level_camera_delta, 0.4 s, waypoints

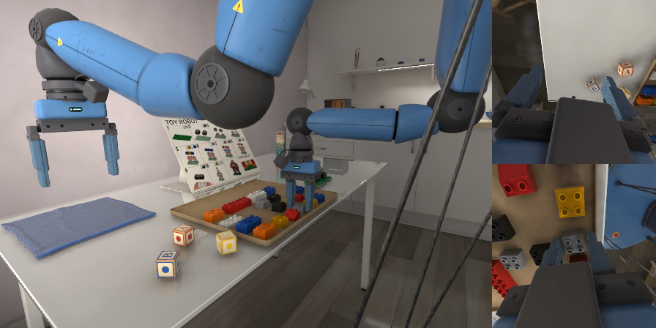R 142 248 701, 0 100 0, 83 0 -56, 41. L -289 94 453, 0 100 0, 71 0 70, 94. Base. Camera 276, 0 19 98, 100 3 0

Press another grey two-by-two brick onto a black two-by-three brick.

R500500500500501500460 L500500500 B500500500
